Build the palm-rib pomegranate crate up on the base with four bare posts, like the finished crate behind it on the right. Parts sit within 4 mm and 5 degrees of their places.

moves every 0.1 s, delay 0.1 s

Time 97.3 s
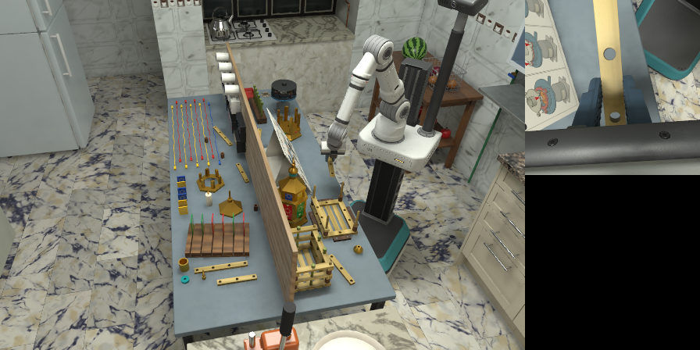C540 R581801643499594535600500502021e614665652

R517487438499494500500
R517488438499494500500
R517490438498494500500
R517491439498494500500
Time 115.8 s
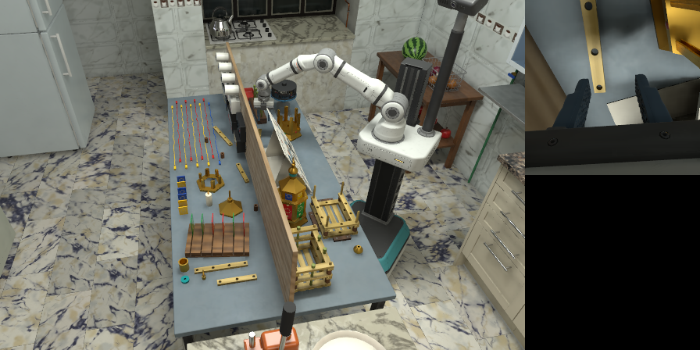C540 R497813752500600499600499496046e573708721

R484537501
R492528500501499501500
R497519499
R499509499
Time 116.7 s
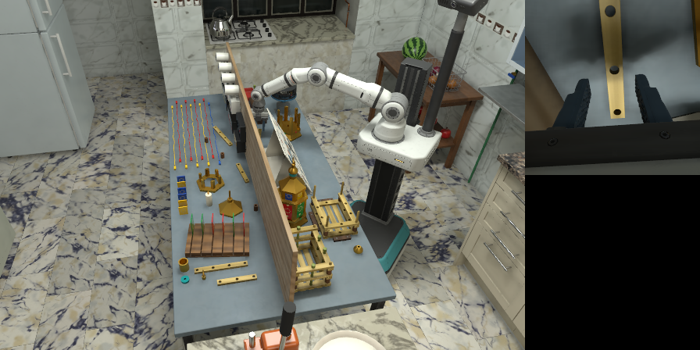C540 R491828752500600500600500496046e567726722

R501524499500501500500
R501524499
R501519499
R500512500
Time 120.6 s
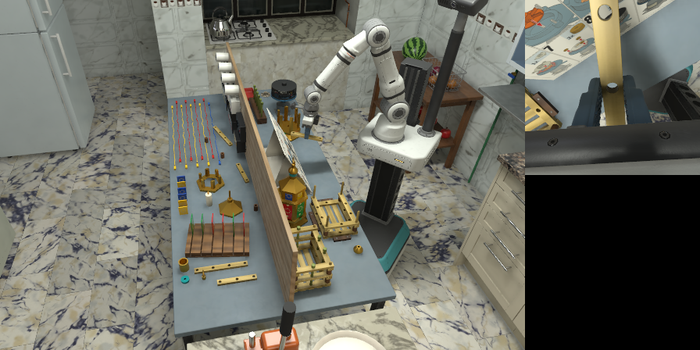C540 R554786670496600501526500597021e617658679

R522504434499486498500
R522505435499487498500
R522506435499487499500
R521507435499486499500
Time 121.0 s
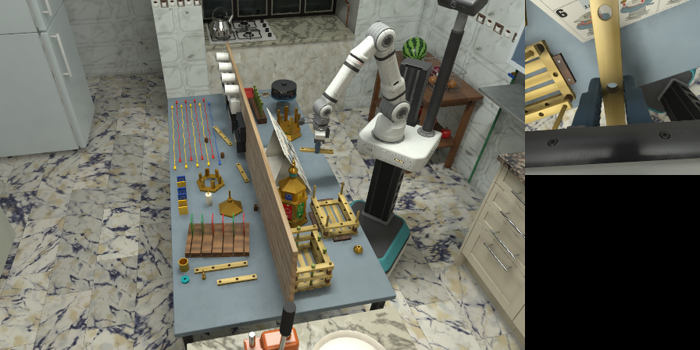C540 R564788643498600501506499600021e619659667

R520511438499487498500
R519516444499489498500
R514523458500491499500
R509527472500494500500
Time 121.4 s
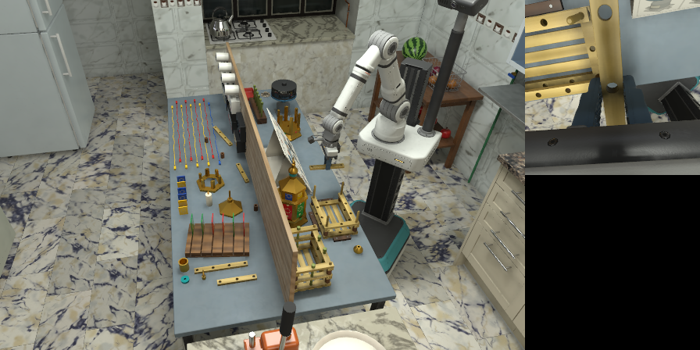C540 R573792617500600500486500599021e619662654

R504525486
R501518494
R500509499499500500500
R500503500
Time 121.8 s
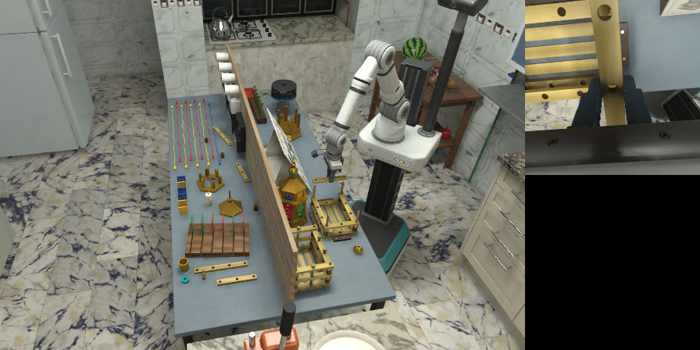C540 R576802610500600501481499598021e615668646

hold
hold
hold
R500502500
R500504500
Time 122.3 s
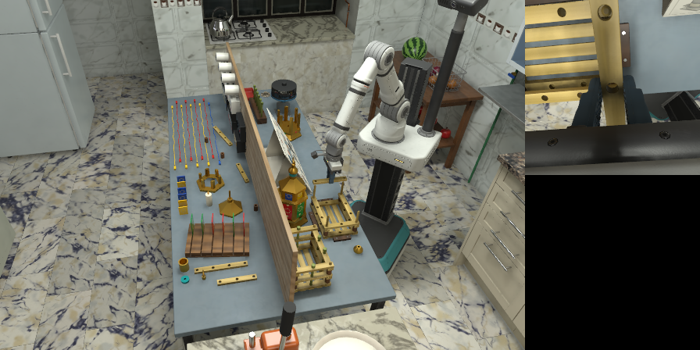C540 R576803610500600500481500598021e614668645

R500506500
R500506501
R500505501
R500505500
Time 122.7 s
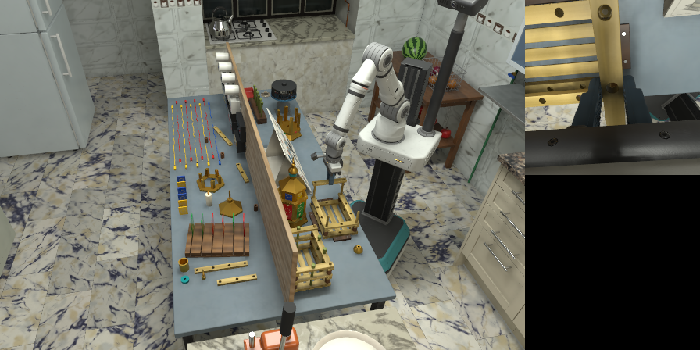C540 R576806610500600500481500598021e612670644

R500505500
R500506500
R500505500
R500504500
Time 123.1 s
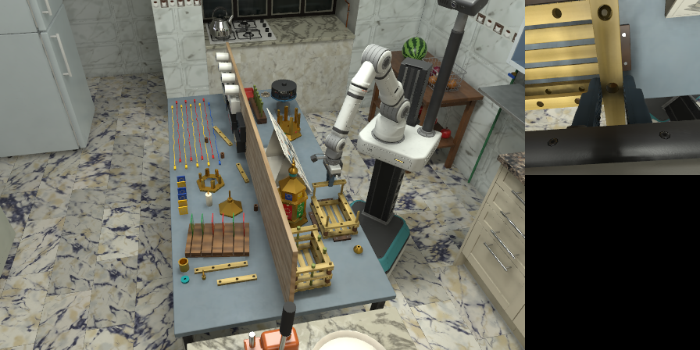C540 R576808610500600500481500598021e611671643

hold
hold
hold
R500508501
R500516501
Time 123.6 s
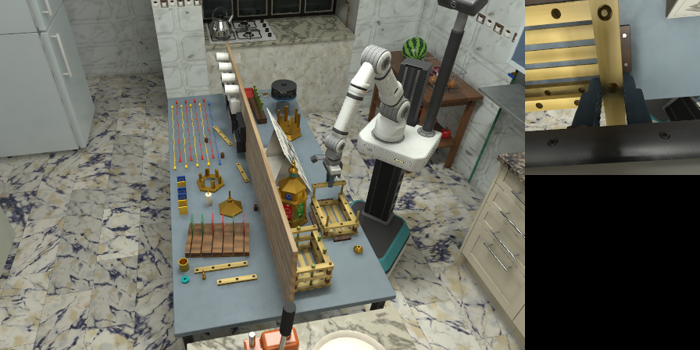C540 R576809610500600500481500598021e611671643

R500523500
R500524500
R501525501
R500523501
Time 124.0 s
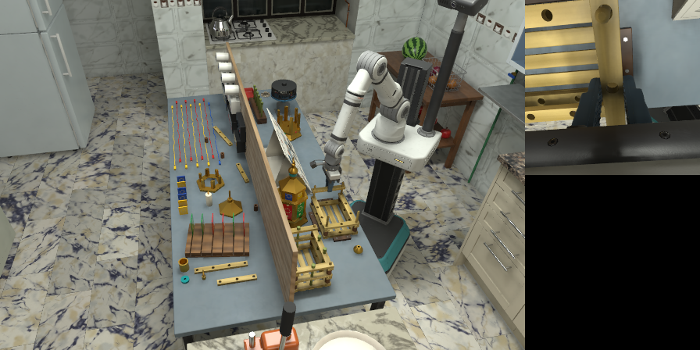C540 R576818610500600500481500598021e606677638

R500518501
R500512501
R501506501500500500500
hold
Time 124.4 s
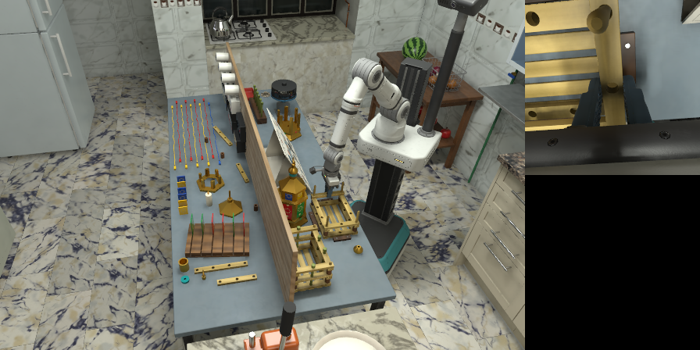C540 R576826610500600500480500598021e602682635

hold
R500500501500500500515
hold
hold
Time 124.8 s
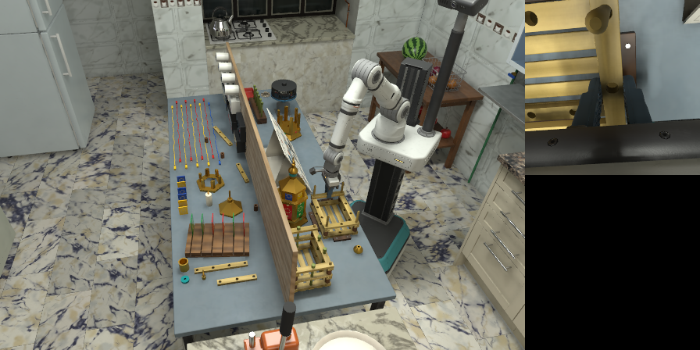C540 R576826610500600500480500598021e602682635

hold
hold
hold
R500494499
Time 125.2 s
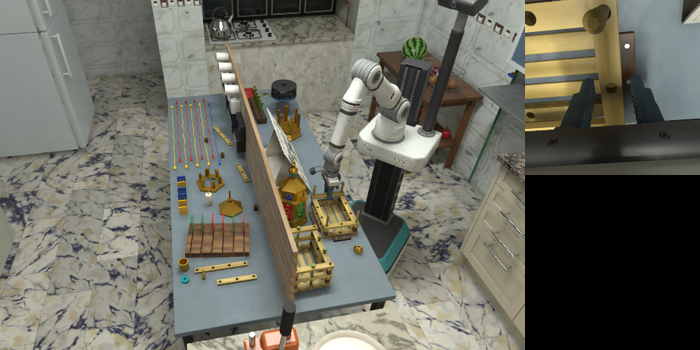C540 R576826610500600500481500598036e602682635

R500484499
R502477503500505499500
R505474510500514498500
R508474516500523496500
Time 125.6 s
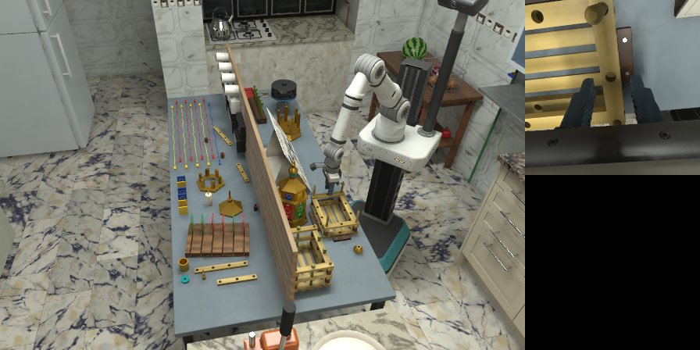C540 R576819611501600500486501599036e605678637

R511475521500531494500
R511478522500532494500
R511481520500528495500
R509484517500521496500
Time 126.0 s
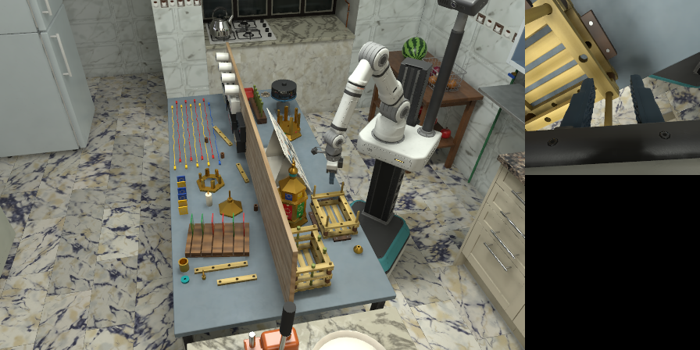C540 R581809620508600497529500596036e610670647

R507487513499512498500
R504492508499506499500
R502497504
hold
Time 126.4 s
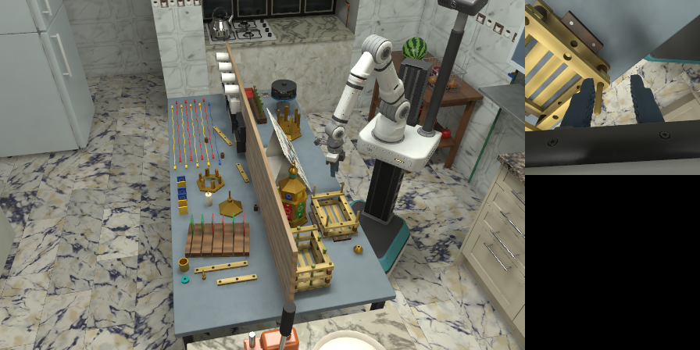C540 R584804625510599494545500589036e613665653

hold
hold
B500500498
B501500491
B501500481
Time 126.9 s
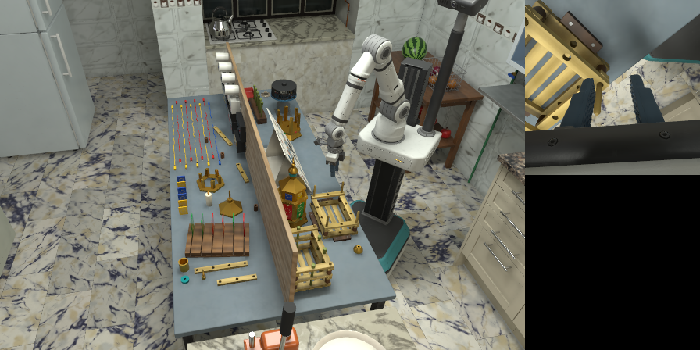C540 R583805625510599495545500589036e613665654

B502500467
B503499454
R499500500 B504499442
R499500501 B504499431
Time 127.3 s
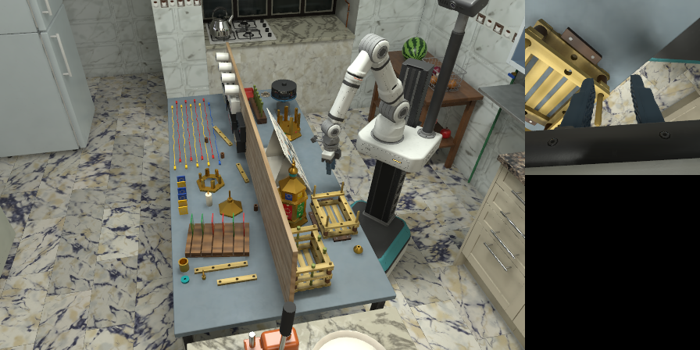C540 R578805629510599494551500586036e611665656

B504498421
B505496411
R499500500 B506496403
B506495396
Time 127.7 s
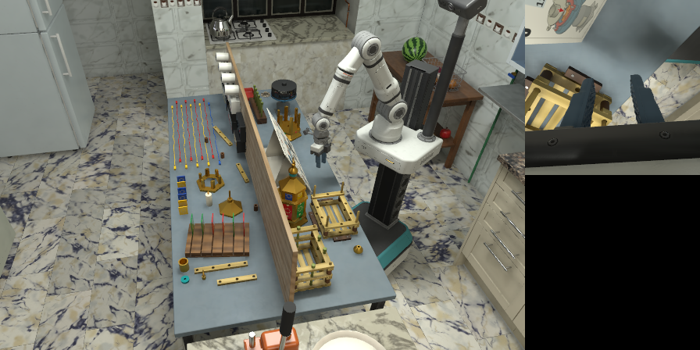C540 R568805643509599492564500577036e604665663

B507493394
R499501501 B507492392
R500500501 B506490392
B505488396
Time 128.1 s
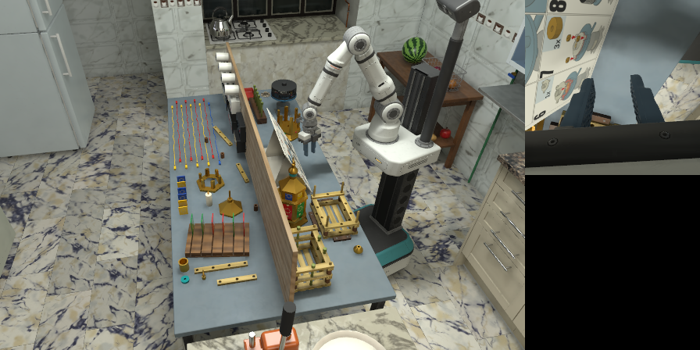C540 R556805666507599490581500558036e597665675

B505485401
B504484404
R500500500 B503482410
B502479422
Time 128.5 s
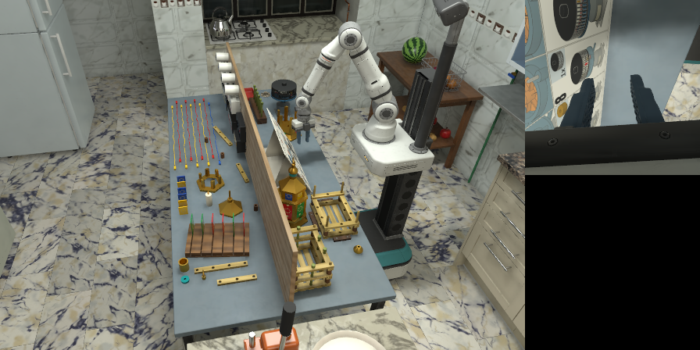C540 R550804690504599489593500536036e592665689

B502477429
B502475435
B502473443
B501472454
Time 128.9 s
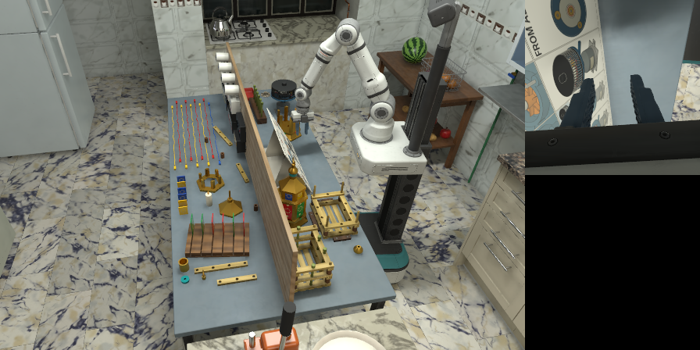C540 R550804708502599489598500518036e591665700

R501499498 B502471462
B502470471
B503470481
hold
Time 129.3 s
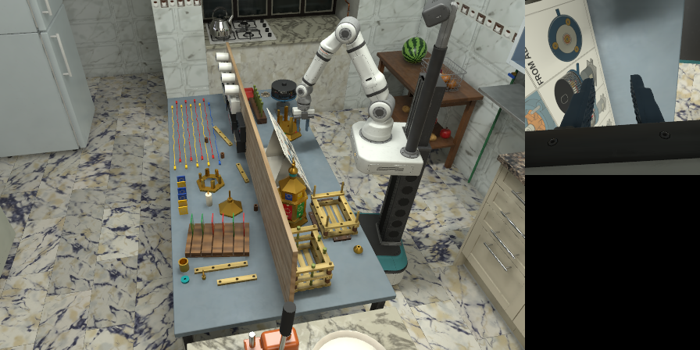C540 R551804714501599488599500511036e592665705

R500500500
hold
hold
hold
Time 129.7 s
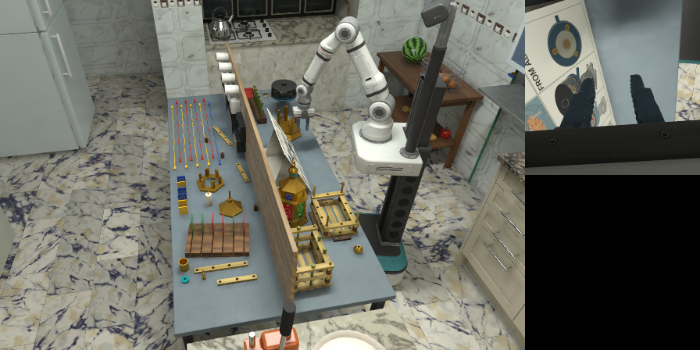C540 R552805716501599489600500510036e592665706

hold
hold
R492498509500502500500 B500500500
R483496519500505500500
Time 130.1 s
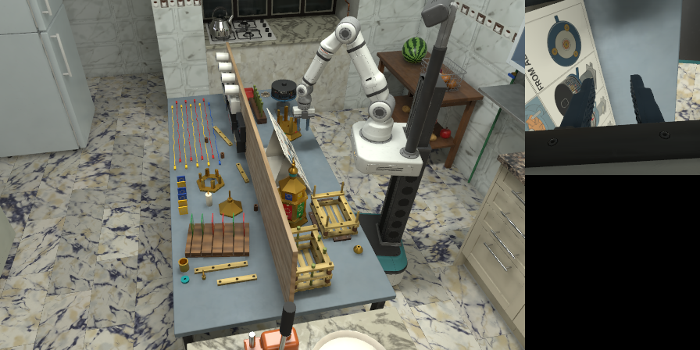C540 R552804716501599489600500510036e592665706

R472493532499514500500
R460492537498523500500
R452493540497531500500
R451493541497535502500
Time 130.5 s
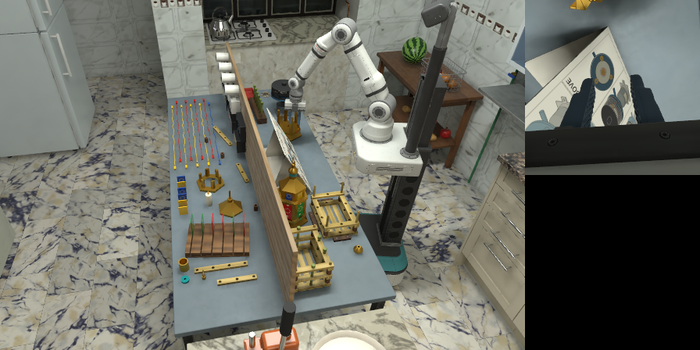C540 R535801733497599486597500477036e588671714

R449495541497537503500
R447499542497537504500
R449503544498535505500
R451506546499534506500
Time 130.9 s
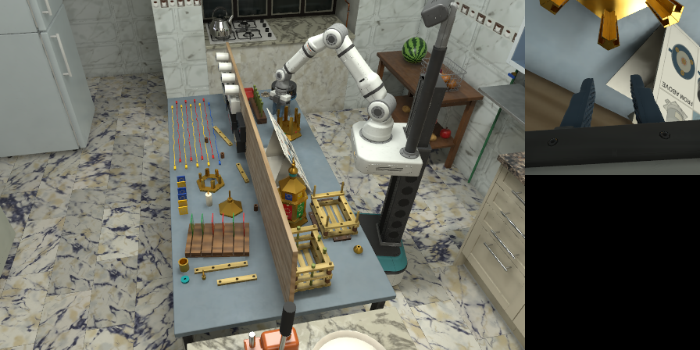C540 R515800748486598486576501435036e582678721

R453509548500534507500
R455511551501533507500
R456512552501532508500
R457513551502531508500
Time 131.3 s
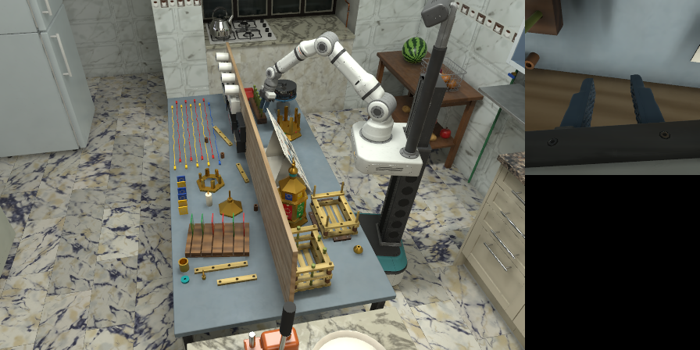C540 R495804769473596496535506407036e574691730

R458514551503531508500
R459516549504529508500
R464518544504526508500
R470521536504522506500
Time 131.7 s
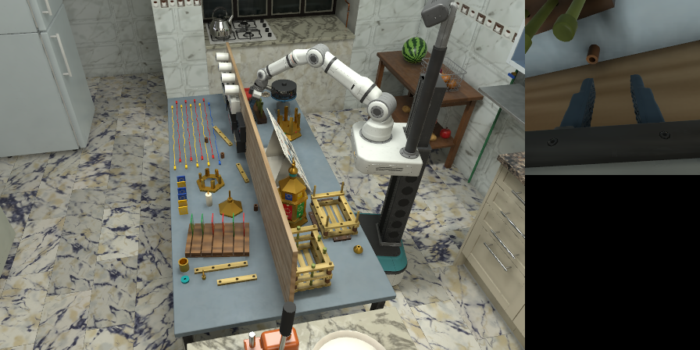C540 R477810790464592513491510401036e566709737

R478524526504516505500
R485526517504510503500
R492522509503505502500
R497517503
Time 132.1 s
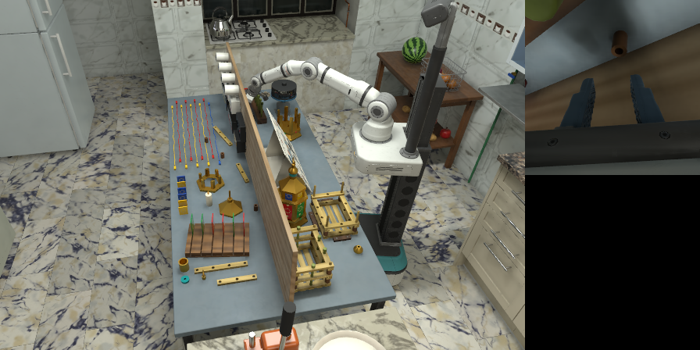C540 R468820801463589525469513406036e561727740

R500508500
R501503500500500500500
hold
hold
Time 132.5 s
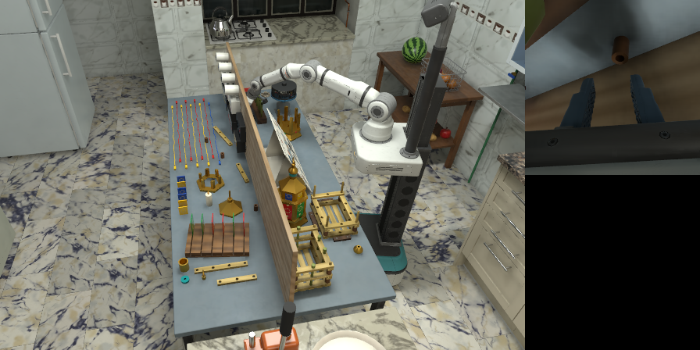C540 R468823801462589526469514406036e560731740

hold
R499502499
R498504499499501500500
R497505500498501501500
R497505501498501501500
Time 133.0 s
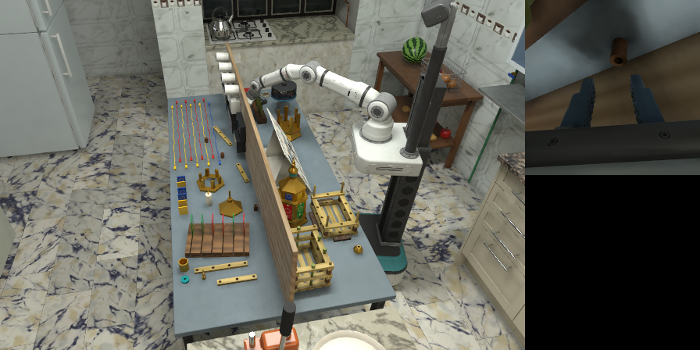C540 R467825801463589525468513406036e560732740

R498505500
R497505500499501500500
R497505500498502501500
R498506500
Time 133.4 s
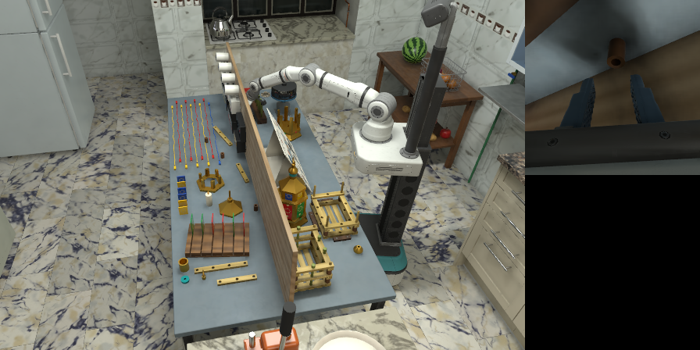C540 R466827801462590524466510406036e559736741

R499505500
R499505499
R499505500
R500505500
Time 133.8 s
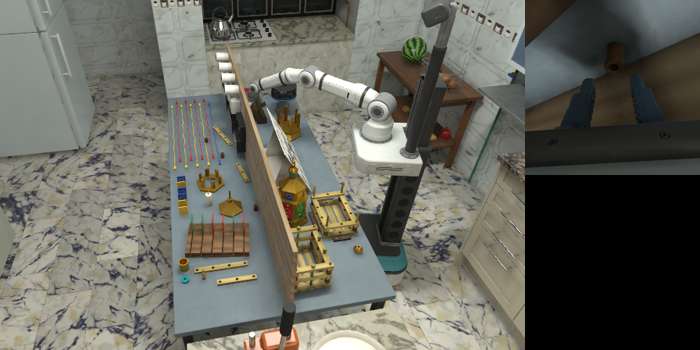C540 R465829801462590523465509407036e559739741

R501506500
R501506500
R500505500
R500505500
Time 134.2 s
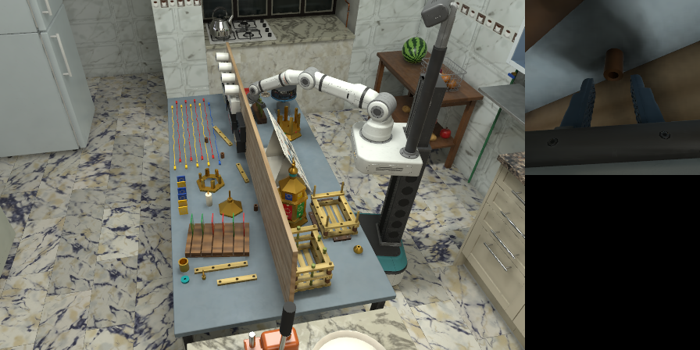C540 R465832801462590523465509407036e559741741

R500505500
R500506500
R500506500
R500506500
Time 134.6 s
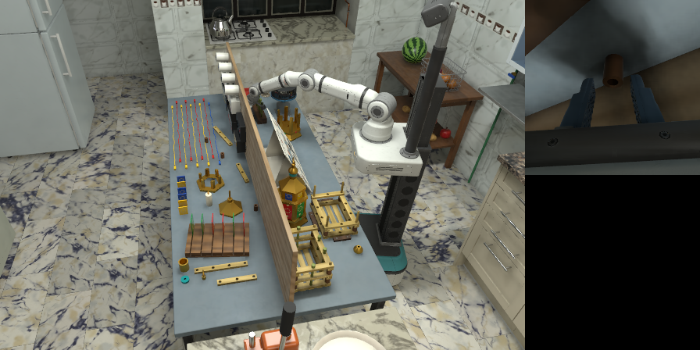C540 R465834801462590523465509407036e558743741

R501505500
R501505500
R501505500
R500506500499500500500
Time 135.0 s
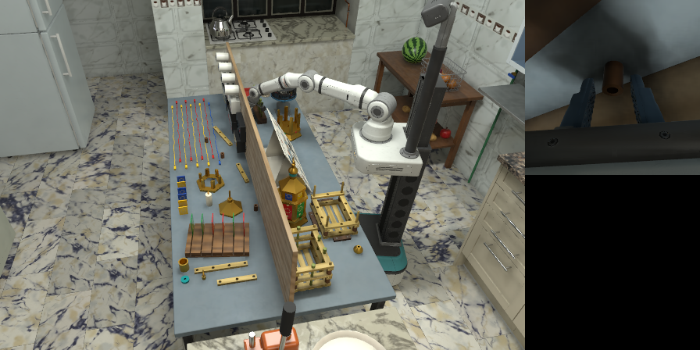C540 R465837801462589523465509407036e558745741

R500505500
R500503500
hold
hold
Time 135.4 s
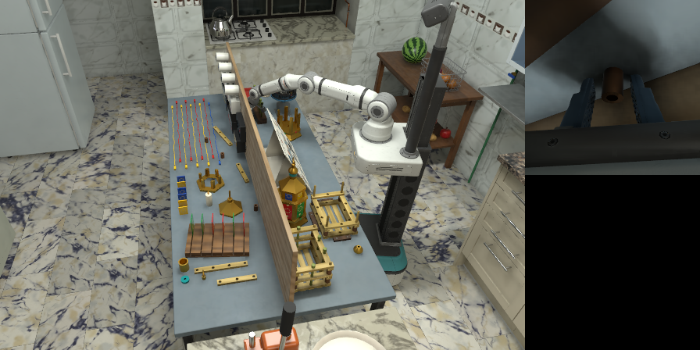C540 R465839801462590522465509407036e558748741

hold
R500500500500500500476
hold
hold
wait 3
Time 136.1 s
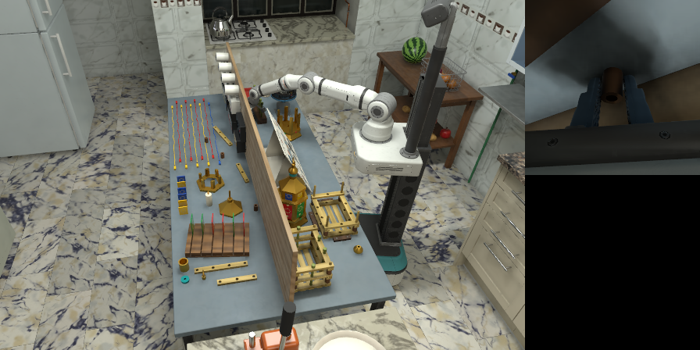C540 R465839801462590522465509407020e558748741

hold
hold
R501488500500500500490
R500475500
R500466500
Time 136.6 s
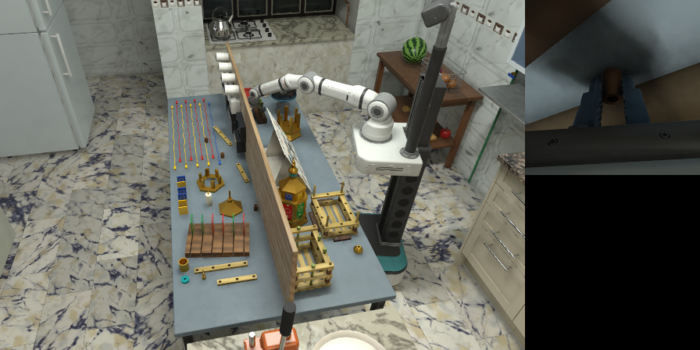C540 R465837801462590522465509407019e558746741

R501466499
R503468497500501500500
R506472494
R510475490500502500500
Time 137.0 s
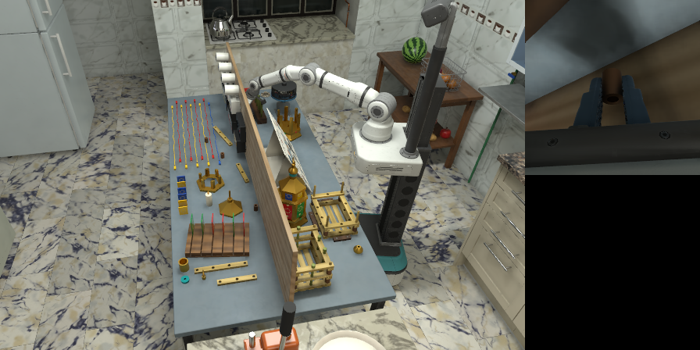C540 R466823800462590523465509407019e559733740

R514477487499502499500
R520478482499503499500
R524479477499504499500
R528480472499505499500
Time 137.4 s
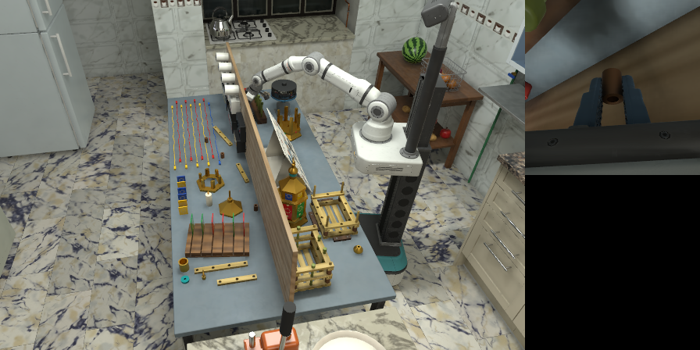C540 R472813795463590523462508408019e563717737

R531481468499505499500
R535482465499506499500
R537481462499507498500
R539479459498507498500
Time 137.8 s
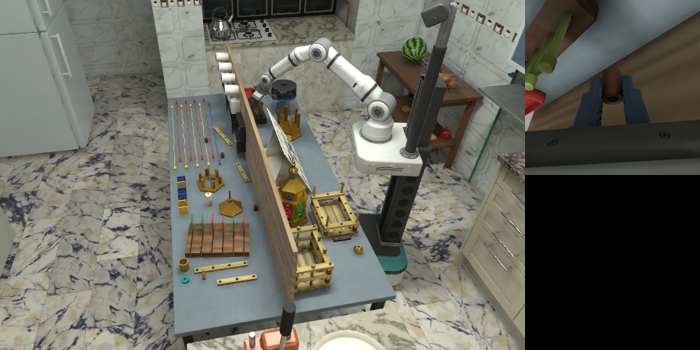C540 R485805781465590525455508411019e569696729

R540477456498508498500
R540476454498509498500
R539477452498509498500
R537479450498509499500
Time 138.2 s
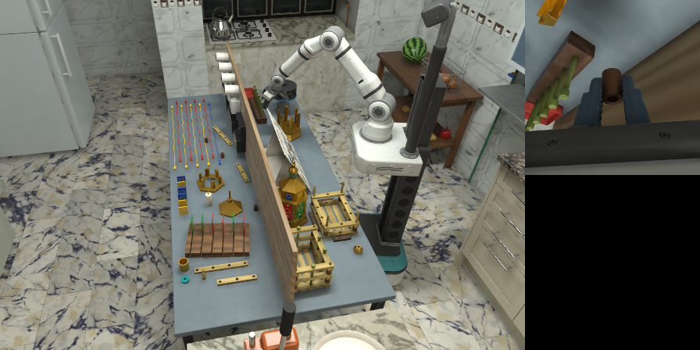C540 R503796763470591527445507417019e580678717

R535481448499509499500
R533484445499509499500
R530488443499509499500
R528491442499509500500
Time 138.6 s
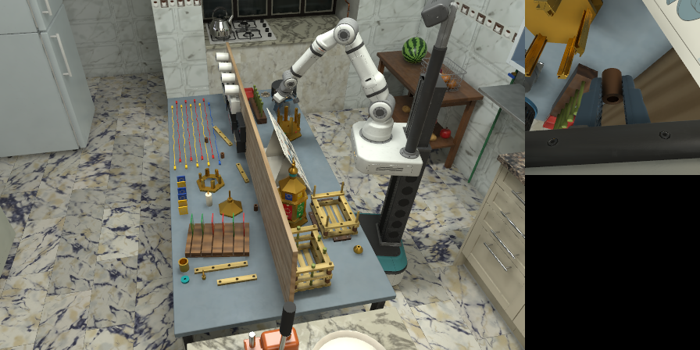C540 R518788741474592529434506425019e592665703

R526493441499509500500
R525496439499509500500
R523498438499508500500
R522499438500508500500
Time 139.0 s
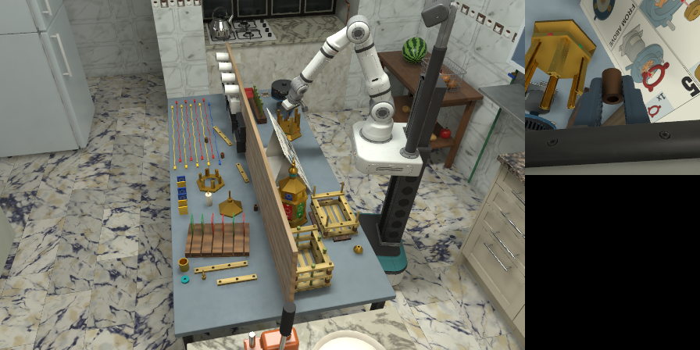C540 R530784716478592532425505434019e601659690

R521499438500508500500
R520500438499507500500
R520500437499507500500
R522501437500506500500
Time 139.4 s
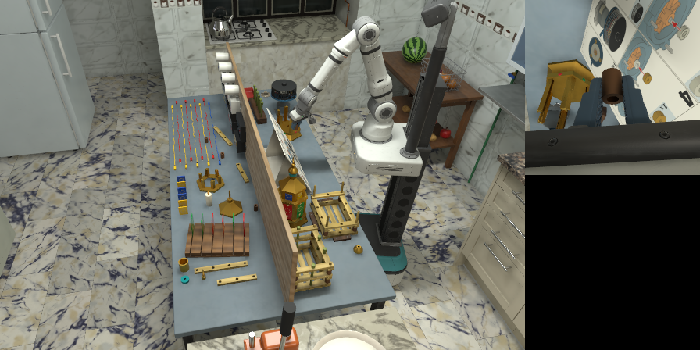C540 R540784689481592534418504443019e606656679

R523501438500505500500
R524501439500504501500
R525501439500503501500
R527502439500502500500
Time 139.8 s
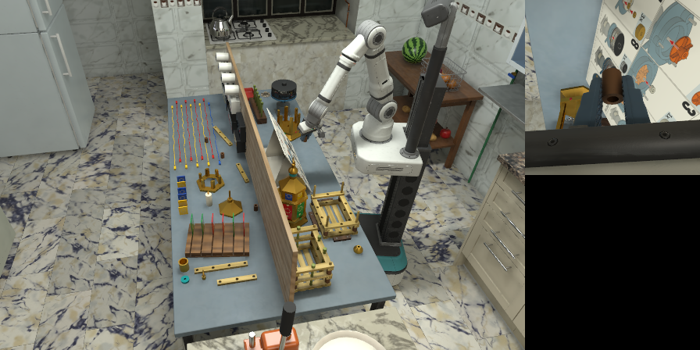C540 R550784663482592536414503449019e610656668

R528502439500502500500
R529502439
R529502440500501500500
R529503440501501501500
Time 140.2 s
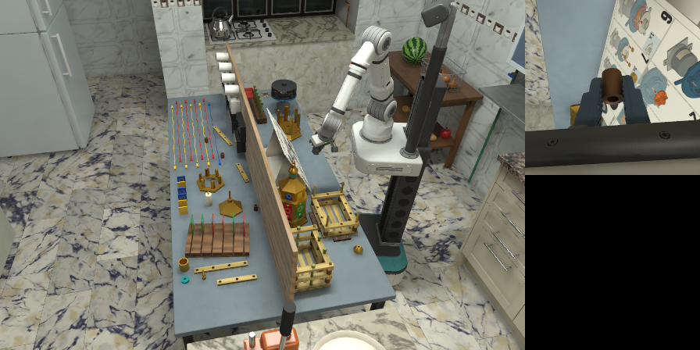C540 R563785638482591537413502452019e613658657

R529504439
R529504439500502500500
R529503439500502500500
R529503439
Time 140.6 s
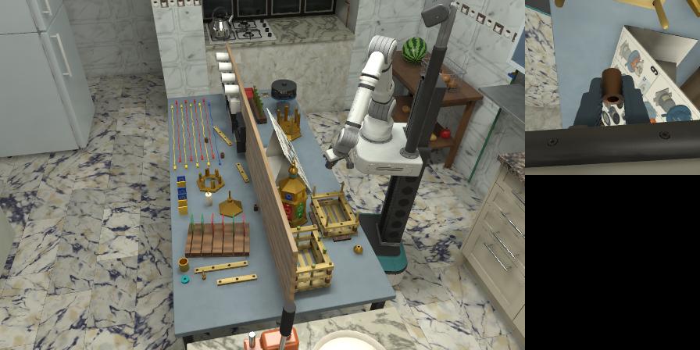C540 R576786613481591538412502453019e616663643

R530503439501501501500
R530503439
R529504440500501500500
R526510446500501500500
